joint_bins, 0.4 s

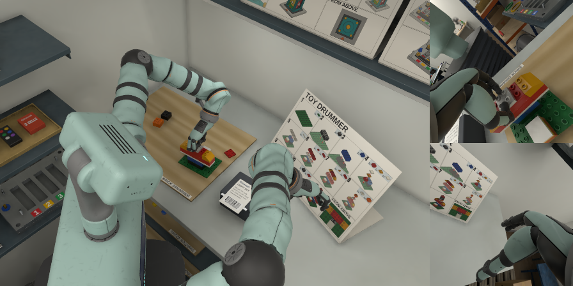R joints 135 27 -101 91 -107 78 -111, 461 85 326, 0 0 -100, 100 0 0, 81, tips 13 -10 103, 18 89 104, 3 90 105. L joints 23 108 -54 98 -78 99 7, 233 502 100, 0 0 -100, 66 75 0, 9, tips 14 -24 90, 15 -54 90, 5 -36 63. Torso joints 300. Base. Camera 194 -455 1140, 7 68 -73, 100 -9 1

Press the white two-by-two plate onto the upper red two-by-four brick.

128 127 128 127 128 128 128 255 128 128 128 128 128 128 128 128 128 129 129 129 128 128 130 127 0 128 127 127 128 129 127 128 128 125 128 128 128 128
